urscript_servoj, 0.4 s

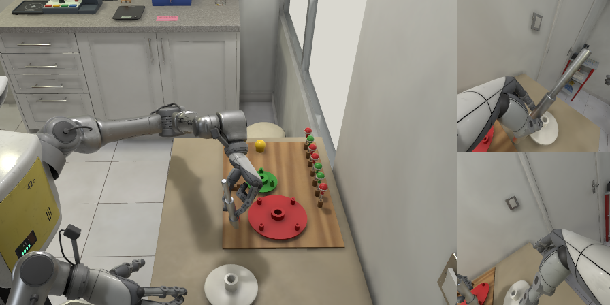R joints 56 65 -20 143 -127 87 -50, 510 -121 258, 43 73 -53, 85 -52 -2, 104, tips 9 -10 133, 25 112 135, 7 113 135, -11 113 131. L joints 47 59 -22 117 92 -66 54, 610 154 195, -28 -65 -70, -94 33 6, 8, tips 16 -33 134, 17 -65 135, 7 -49 67, -11 -47 60. Torso joints 652. Base. Camera 752 -586 986, -16 76 -62, 98 20 0
servoj([0.9736, 1.1318, -0.3490, 2.4996, -2.2196, 1.5237, -0.8799]) # right
rq_move(0) # right
set_thumb([0.009, -0.010, 0.133]) # right
set_index([0.025, 0.112, 0.135]) # right
set_middle([0.007, 0.113, 0.135]) # right
set_ring([-0.011, 0.113, 0.131]) # right
servoj([0.8125, 1.0256, -0.3847, 2.0351, 1.6020, -1.1579, 0.9421]) # left
rq_move(236) # left
set_thumb([0.016, -0.033, 0.134]) # left
set_index([0.017, -0.065, 0.135]) # left
set_middle([0.007, -0.049, 0.067]) # left
set_ring([-0.011, -0.047, 0.060]) # left
set_torso([0.652])
set_base([0.000, 0.000, 0.0000])

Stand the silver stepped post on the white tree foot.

servoj([0.9727, 1.1325, -0.3478, 2.5004, -2.2188, 1.5223, -0.8798]) # right
servoj([0.8308, 0.8054, -0.3968, 1.8868, 1.7150, -1.0696, 0.8460]) # left
rq_move(255) # left
set_thumb([0.018, -0.049, 0.129]) # left
set_index([0.019, -0.051, 0.131]) # left
